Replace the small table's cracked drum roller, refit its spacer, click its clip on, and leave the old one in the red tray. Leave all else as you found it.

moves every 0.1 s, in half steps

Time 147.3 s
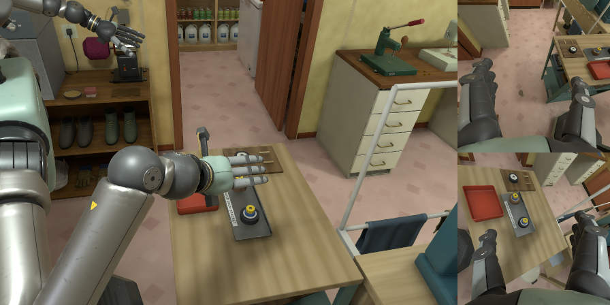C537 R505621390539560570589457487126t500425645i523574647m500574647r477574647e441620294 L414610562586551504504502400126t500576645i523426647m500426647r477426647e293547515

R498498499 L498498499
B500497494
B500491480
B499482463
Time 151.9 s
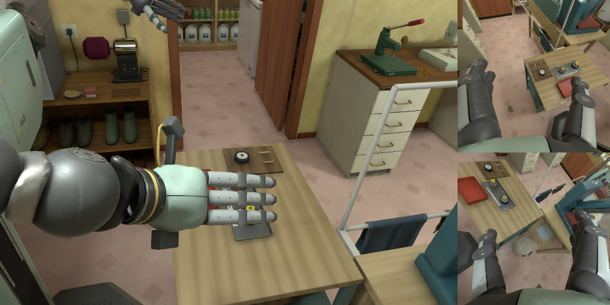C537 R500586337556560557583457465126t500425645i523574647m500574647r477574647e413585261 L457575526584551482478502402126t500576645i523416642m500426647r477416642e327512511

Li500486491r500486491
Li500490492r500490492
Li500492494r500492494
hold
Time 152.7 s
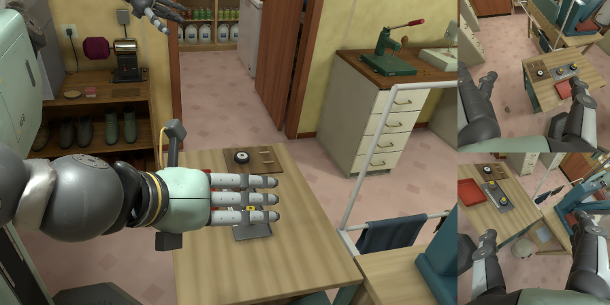C537 R502587338557557559582456463126t500425645i523574647m500574647r477574647e413587261 L458577524584550481479497402122t500571645i523397629m500431647r477397629e327516515

R535534532517502479500 L533554455471494497500t500490500m500510500e524548557
R542542535520506478500 L542564444468494500500t500491500m500510500
R544548535522512477500 L547570439467496502500t500493500m500510500
R541554536522516479500 L549576434470496505500t500494500m500511500
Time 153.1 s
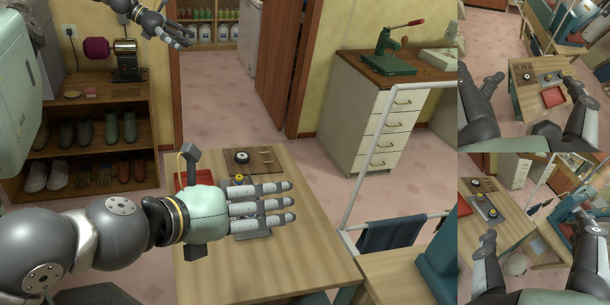C537 R511596346567539563573450453126t500425645i523574647m500574647r477574647e408601264 L467591513585544473482475405099t500560646i523397629m500444647r477397629e335528529

R537554537521520481500 L548574435475496507500t500494500m500511500
R534558538520524482500 L547574433479498509500t500493499m500511497
R530562538519526486500 L548572435483500510500t500492499m500511492
R522560537516524492500 L544564440489500511500t500492499m500511488
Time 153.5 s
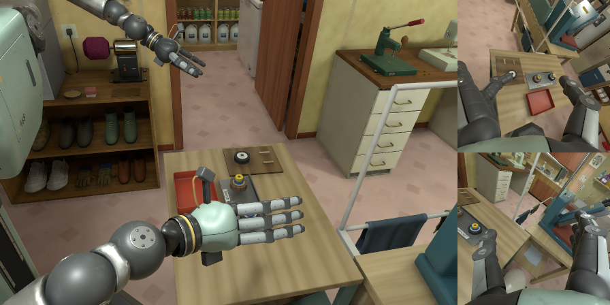C537 R519608354581522555557450435126t500425645i523574647m500574647r477574647e403619273 L479607498583545466486459410077t500553645i523397629m500458644r477397629e349548542

R516558535512522496500 L536556450493498512500t500492498m500510487
R510556534512522498500 L532550455495498513500t500491495m500510491e549676512
R506560539512522503500 L535554447499500517500t500491492m500504496e573674495
R502568548510524506500 L542560439503500519500t500491489m500503498e603642480
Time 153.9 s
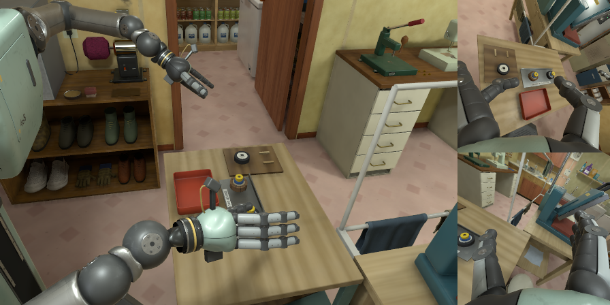C537 R522619361588517544547455424126t500425645i523574647m500574647r477574647e399637290 L486618490579550466491454412057t500544642i523397629m500470631r477397629e361584545

R496572557509522510500 L547566433508500523500t500490488m500504500e623610468
R489574563509520515500 L549570429513500527500t500490491
R483568567508518516500 L549568429516500528500t500492497m500501500
R478564569506514518500 L548566431520500530500t500496502i500502502m500511495r500502502
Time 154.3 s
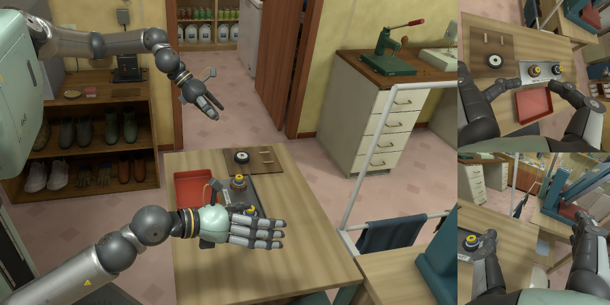C537 R521637376592524530537465414126t500425645i523574647m500574647r477574647e393651314 L498634475568567470500460408039t500530629i523397629m500474631r477397629e389604536

R471560575506512518500 L544562434524498531500t500505502i500501500m500501500r500501500e648506435
R469554576506510518500 L540556439525498530500t500502499m500499501e640468438
R464546576505506519500 L536550448525496528500t500498498i500499499r500499499e628450436
R460540581505502519500 L535548452527496528500t500493496i500498498m500507497r500498498e622446425
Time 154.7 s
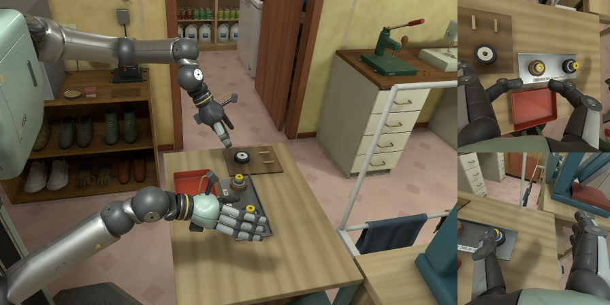C537 R516648390591534525535473410126t500425645i523574647m500574647r477574647e388656336 L506646463553583482507475403038t500532630i523401632m500476630r477401632e419600523

R465540581507500520500 L532544455527496528500t500496499i500495496m500499500r500495496e614442413
R473544577507500520500 L528542458528494527500e601440405
R491554563505500515500 L523546466524496521500t500500501e580450410
R513562548501498507500 L518556473518498514500e555470425
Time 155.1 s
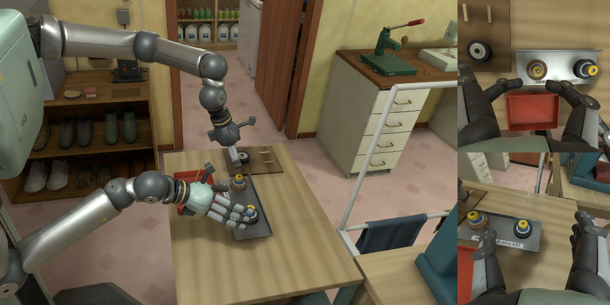C537 R509658408585545527538482409126t500425645i523574647m500574647r477574647e387656350 L513657454535593501513496401034t500527628i523399631m500476630r477399631e440588504

R521556528 L511556485510498508500i500498498r500498498e531486450
R521540513 L503548493e514494476
R514522503 L499530497e506496490
L496512498
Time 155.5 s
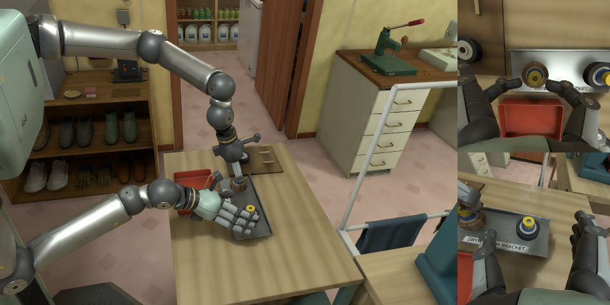C537 R514669413584547527539483409126t500425645i523574647m500574647r477574647e390656351 L516669452530595508514504401035t500527629i523399630m500475630r477399630e444586497

hold
hold
R498498499
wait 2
R496496498 L496496498
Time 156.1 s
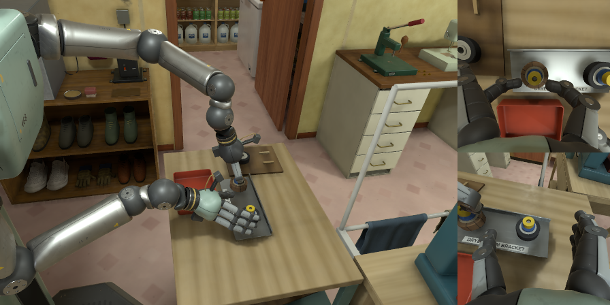C537 R514669413584547527539483409126t500425645i523574647m500574647r477574647e390656351 L516669451530595507514503401035t500527629i523399631m500475630r477399631e444586498

hold
hold
hold
R510512506 L503502499
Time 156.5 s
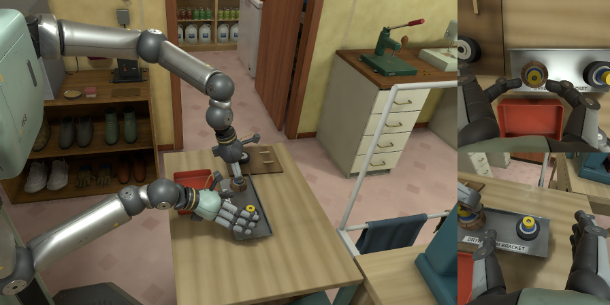C537 R514669413584547527539483409126t500425645i523574647m500574647r477574647e390656351 L515669451530595507514503401035t500527629i523399631m500475630r477399631e444586498

R523528514 L504508500
R530540517 L503514499
R530546517 L502514501
R521542513 L500514500
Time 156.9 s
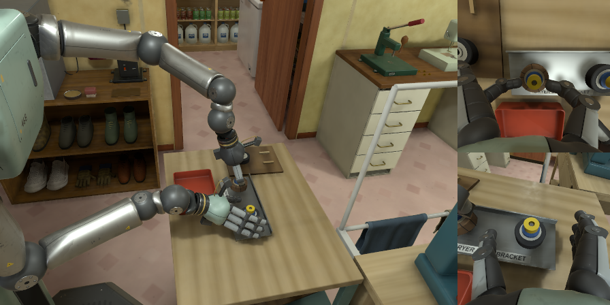C537 R520678417584547527539483409126t500425645i523574647m500574647r477574647e395656354 L517672452530595507514503401035t500527629i523399631m500475630r477399631e444587497

R508536506 L498514499
R500530500 L496512498
R498526499 L496508498
R496524498
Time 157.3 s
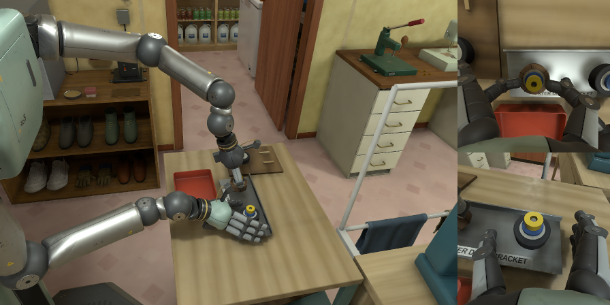C537 R521682418584546528539484409126t500425645i523574647m500574647r477574647e396656354 L516675451530595507514503401035t500527629i523399631m500475630r477399631e444588496

L500502500
hold
hold
hold
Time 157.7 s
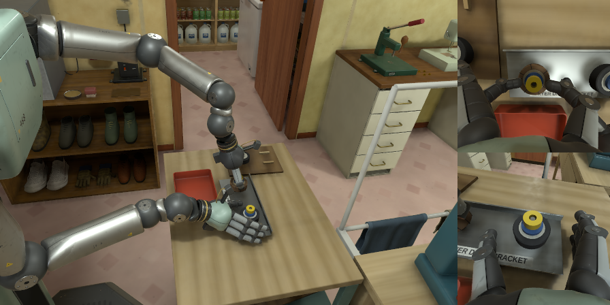C537 R521683418584545529539487409126t500425645i523574647m500574647r477574647e396656354 L516675451530595507514503401035t500527629i523399631m500475630r477399631e444589496

hold
Rt500499500
L501498503
Rt500499499
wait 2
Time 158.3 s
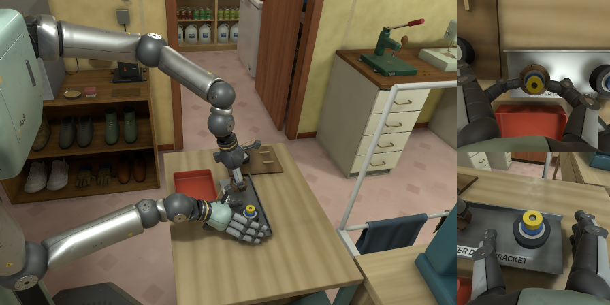C537 R521683418584546529539487409126t500425645i523574647m500574647r477574647e396656354 L517675452530595507514503401035t500527629i523399631m500475630r477399631e444589496

Rt500498499 Lt500496500i500499499m500503500r500499499
Lt500493500m500507500
Lt500490500m500510500
Lt500490500i500498498m500511500r500498498
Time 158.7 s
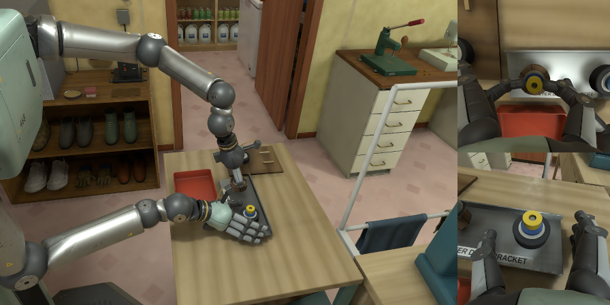C537 R521683418584546529539487409126t500424645i523574647m500574647r477574647e396656354 L517675451530595507514503401022t500521629i523400631m500482631r477400631e444589496

Rt500499500 Lt500500501m500505500
Lt500500498i500498498m500506497r500498498
Lt500492493i500501500m500519487r500501500
Lt500483488i500503503m500528478r500503503
